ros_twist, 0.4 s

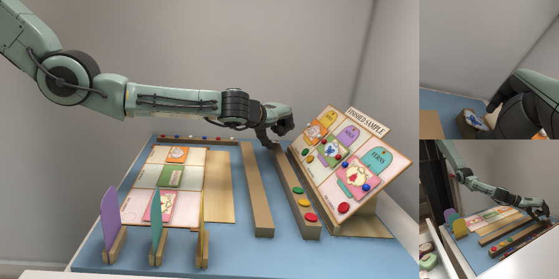R 876 -5 79, 46 22 -86, 77 38 51, 21, tips 19 28 148, 20 84 150, 8 52 89, -14 49 80. Camera 440 -684 378, 30 88 -37, 95 -31 4

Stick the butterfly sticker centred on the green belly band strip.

twist: {linear: {x: -0.002, y: 0.000, z: 0.012}, angular: {x: 0.00, y: 0.00, z: 0.00}}
gripper: {position: 0.019}
thumb: {thumb_x: 0.000, thumb_y: 0.000, thumb_z: 0.000}
index: {index_x: 0.002, index_y: -0.010, index_z: -0.001}
middle: {middle_x: 0.000, middle_y: 0.000, middle_z: 0.000}
ring: {ring_x: 0.000, ring_y: 0.000, ring_z: 0.000}
